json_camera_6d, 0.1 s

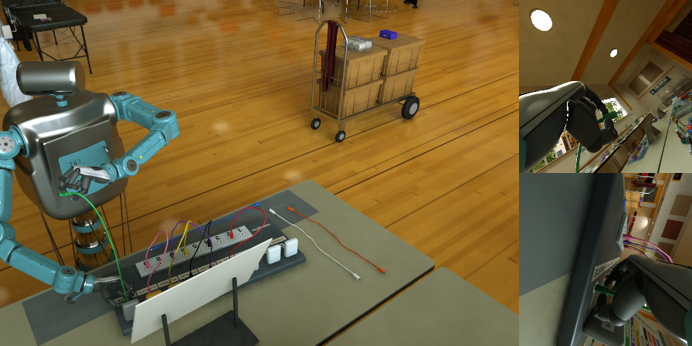R -447 442 1549, 72 69 -6, 50 -46 73, 9, tips 17 30 106, 18 64 108, 7 44 72. L -568 68 1317, -48 77 -42, 23 57 79, 2, tips 19 -34 106, 19 -56 108, 7 -45 62. Base. Camera 1244, 0 -85 -53
{"right": {"position": [-0.447, 0.442, 1.549], "rotation": [-0.475, 0.560, 0.679, 0.503, -0.460, 0.732], "gripper": 0.009, "thumb": [0.017, 0.030, 0.106], "index": [0.018, 0.064, 0.108], "middle": [0.007, 0.044, 0.072]}, "left": {"position": [-0.568, 0.068, 1.317], "rotation": [-0.849, -0.282, 0.447, 0.229, 0.566, 0.792], "gripper": 0.002, "thumb": [0.019, -0.034, 0.106], "index": [0.019, -0.056, 0.108], "middle": [0.007, -0.045, 0.062]}, "base": [0.000, 0.000, 0.000]}

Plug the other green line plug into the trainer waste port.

{"right": {"position": [-0.457, 0.436, 1.551], "rotation": [-0.476, 0.560, 0.678, 0.503, -0.459, 0.732], "gripper": 0.009, "thumb": [0.017, 0.030, 0.106], "index": [0.018, 0.064, 0.108], "middle": [0.007, 0.044, 0.073]}, "left": {"position": [-0.568, 0.068, 1.317], "rotation": [-0.849, -0.282, 0.447, 0.229, 0.566, 0.792], "gripper": 0.000, "thumb": [0.020, -0.041, 0.103], "index": [0.020, -0.048, 0.104], "middle": [0.007, -0.045, 0.062]}, "base": [0.000, 0.000, 0.000]}
